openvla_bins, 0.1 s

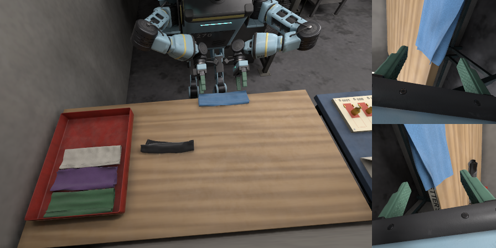R 89 -182 942, 10 100 1, 0 1 -100, 84. L 298 -201 945, 8 100 0, -1 0 100, 84. Base. Camera 1597, -4 -51 -86

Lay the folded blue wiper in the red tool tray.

128 133 129 128 128 128 196 128 133 129 128 128 128 196 128 128 128
